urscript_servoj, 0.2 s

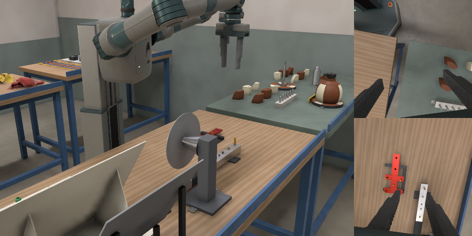R joints 115 33 -97 101 -68 93 -2, 576 -144 355, 0 0 -100, 94 -34 0, 54. L joints 112 68 -83 121 -68 109 -123, 447 378 369, 0 0 -100, 0 100 0, 128. Torso joints 767. Base. Camera 830 -1604 648, -30 89 -33, 95 31 -1
servoj([2.0046, 0.5694, -1.6911, 1.7590, -1.1934, 1.6218, -0.0435]) # right
rq_move(148) # right
servoj([1.9569, 1.1830, -1.4428, 2.1048, -1.1831, 1.9033, -2.1442]) # left
rq_move(0) # left
set_torso([0.767])
set_base([0.000, 0.000, 0.0000])

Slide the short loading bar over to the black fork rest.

servoj([1.9865, 0.6159, -1.7213, 1.7949, -1.2313, 1.6392, -0.0639]) # right
rq_move(139) # right
servoj([1.9579, 1.1811, -1.4425, 2.1060, -1.1817, 1.9035, -2.1409]) # left
set_base([0.000, 0.000, -0.0001])
